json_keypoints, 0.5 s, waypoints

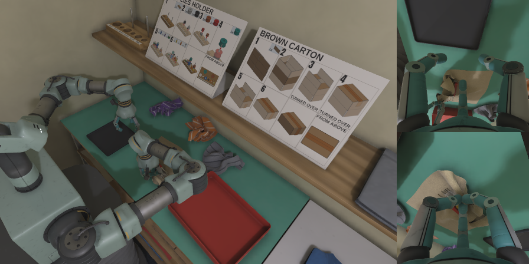R 432 9 58, 15 -3 -99, -33 94 -8, 0, tips 0 -10 142, 7 2 142, -6 4 141. L 497 277 119, 0 0 -100, 76 65 0, 70, tips 0 42 147, 37 -21 147, -37 -21 146. Base. Camera 47 -579 1043, 53 46 -71, 70 -71 6
{"right": {"points": [414.8, 12.9, 176.8, 435.7, -0.4, 58.9, 429.1, 18.6, 57.4], "thumb": [0.0, -9.5, 142.1], "index": [7.4, 2.4, 141.6], "middle": [-6.0, 3.6, 141.3]}, "left": {"points": [497.3, 276.8, 239.5, 531.4, 305.6, 119.4, 463.3, 247.5, 119.5], "thumb": [0.0, 42.5, 146.7], "index": [37.4, -21.2, 147.0], "middle": [-37.1, -21.4, 146.4]}, "base": [0.0, 0.0, 0.000]}

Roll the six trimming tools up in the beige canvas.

{"right": {"points": [425.3, 4.1, 185.6, 444.7, -20.6, 67.5, 429.4, 22.9, 65.0], "thumb": [0.0, 13.1, 126.2], "index": [-22.3, -12.4, 114.7], "middle": [21.7, -12.6, 115.4]}, "left": {"points": [497.2, 276.8, 239.4, 531.7, 306.0, 119.4, 463.0, 247.4, 119.5], "thumb": [0.0, 42.0, 146.7], "index": [37.7, -21.3, 147.0], "middle": [-37.6, -21.6, 146.5]}, "base": [0.1, 0.1, 0.000]}
